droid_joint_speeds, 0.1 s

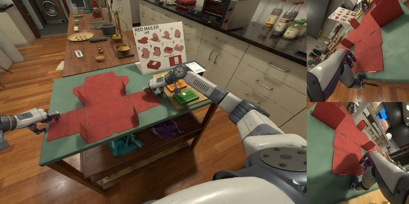R joints 44 48 -40 85 90 -57 -53, 623 -250 783, 24 11 -96, 41 89 21, 30, tips 16 16 107, 16 78 107, 6 43 74, -10 40 66, -21 39 60. L joints 48 54 -48 84 99 -53 -57, 621 276 783, 24 -11 -96, -42 88 -21, 31, tips 16 -15 107, 16 -78 107, 6 -43 74, -10 -40 66, -21 -39 60. Torso joints 575. Base. Camera 123 -33 1288, 63 -28 -72, -40 -91 0

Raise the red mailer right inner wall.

[0.01, -0.04, -0.03, 0.04, -0.06, 0.02, 0.08, 0.69, 0.000, 0.000, 0.000, 0.000, 0.000, 0.000, 0.000, 0.000, 0.000, 0.000, 0.000, 0.000, 0.000, 0.000, 0.000, 0.01, -0.03, -0.02, 0.06, -0.07, 0.03, 0.10, 0.68, 0.000, 0.000, 0.000, 0.000, 0.000, 0.000, 0.000, 0.000, 0.000, 0.000, 0.000, 0.000, 0.000, 0.000, 0.000, -0.001, 0.000, 0.000, 0.00]
